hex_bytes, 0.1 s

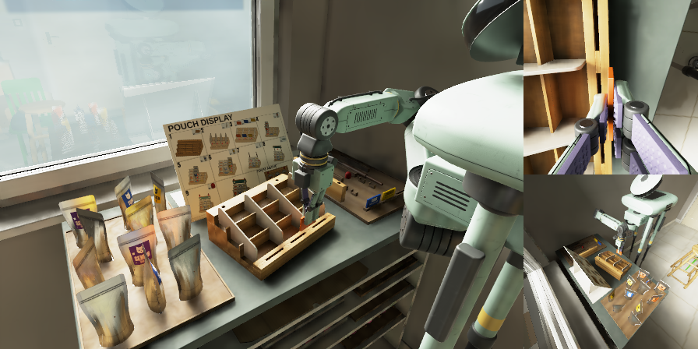R 119 472 661, 0 100 1, 68 0 -73, 4. Base. Camera 585, 0 48 88, 100 0 0

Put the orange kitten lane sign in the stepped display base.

6DA7E181C7FE7F97E6FFF800800800
